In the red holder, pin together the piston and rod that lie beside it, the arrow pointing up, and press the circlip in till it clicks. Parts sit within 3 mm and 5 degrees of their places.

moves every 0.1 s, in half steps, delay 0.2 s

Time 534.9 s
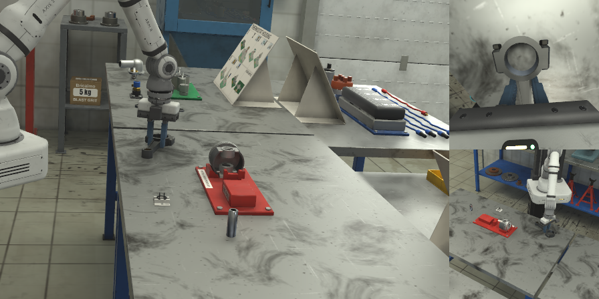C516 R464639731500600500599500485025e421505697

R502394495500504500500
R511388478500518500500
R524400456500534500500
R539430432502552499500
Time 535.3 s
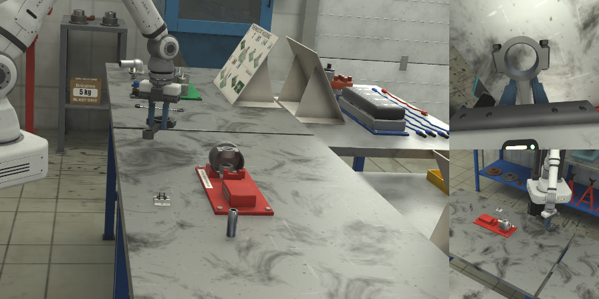C516 R465622729500600500598500481025e413497690

R549460416500566500500
R553484407500574500500
R556492408500574500500
R555496406500574500500
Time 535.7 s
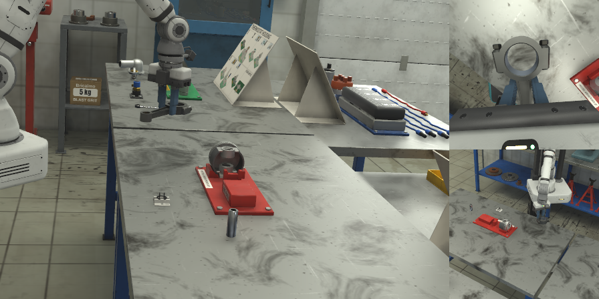C516 R476612711500600500577500436025e412493680

R555496406500574500500
R555496406498574501500
R555496406497574499500
R555496406499574498500
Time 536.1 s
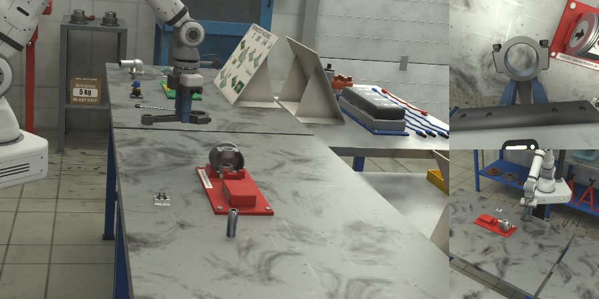C516 R487612692499600500534500406025e417494672

R555496406499576498500
R553496407500576500500
R553496407500574500500
R555496406500574500500
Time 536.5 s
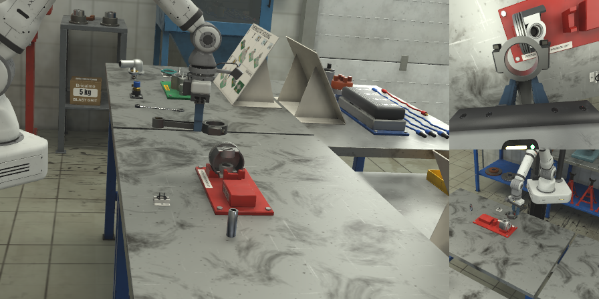C516 R497612675500600500487500401025e423497665

R555496406497574499500
R555496406497574499500
R553494407499574498500
R553494407500574500500
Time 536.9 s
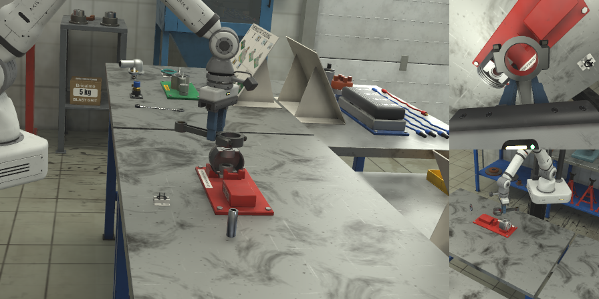C516 R508612656500600500438500421025e430501657

R552498410500572500500
R549514421498568501500
R541530436497560499500
R526552471499540498500
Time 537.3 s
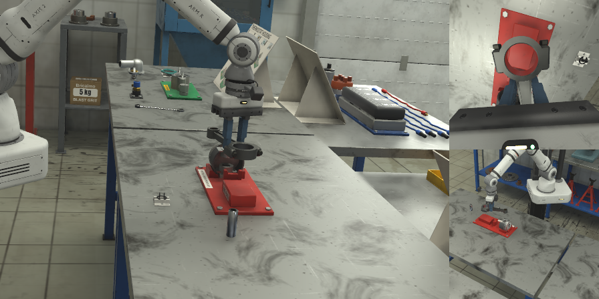C516 R519613638499600500407499462025e438509648

R510564502499518498500
R497562520
R497544520500500500500
R497522511
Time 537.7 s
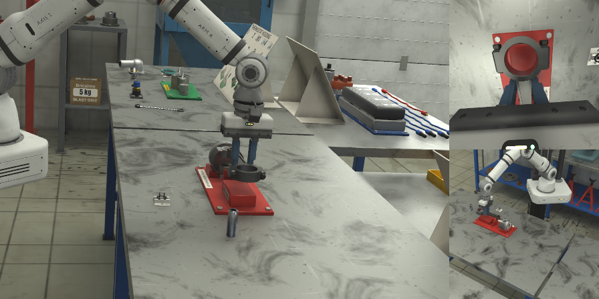C516 R522626636500600500402500480025e444515646

hold
hold
hold
hold
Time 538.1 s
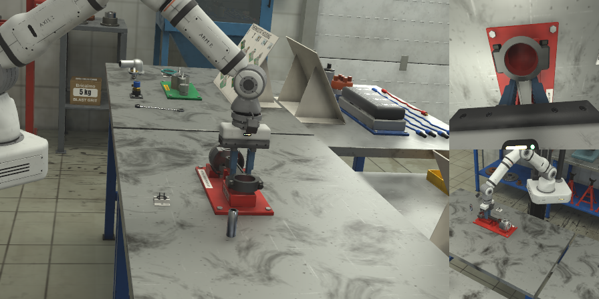C516 R521628637500600500402500480025e445517647

hold
R498498501
R497502504497502499500
R496504505
R495504507
R497504506
R497504508
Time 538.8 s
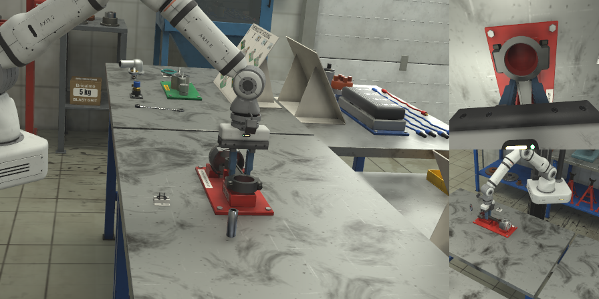C516 R521630638500600499402500481025e446517648

R497502508
R497498511
R497496511
R497496511
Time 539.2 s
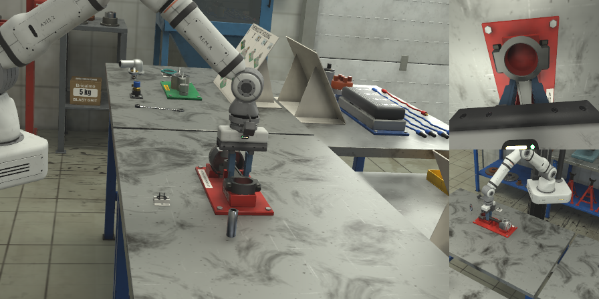C516 R520631639500600499402500481025e446517648

R497496511
R497496511
R497496513
R497496513
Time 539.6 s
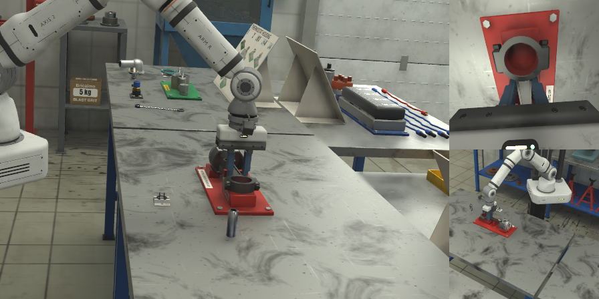C516 R520631642500600499402500481025e445516650

R497496513
R498496510
R498496510
R497496511
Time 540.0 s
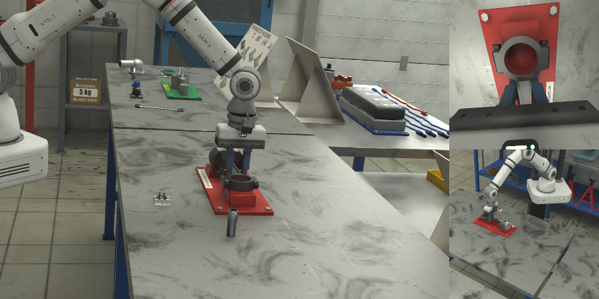C516 R519631644500600499402500481025e445516651

R497496511
R497496511
R497496511
R497496511
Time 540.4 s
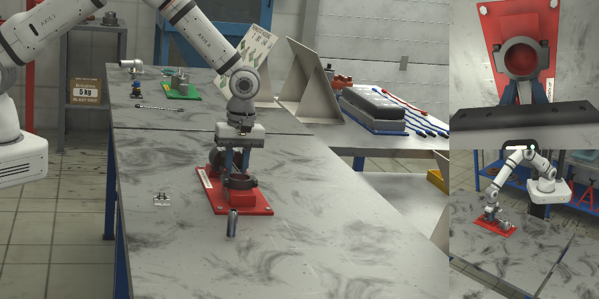C516 R519631647500600499402500481025e445516652

hold
R499496503
hold
hold
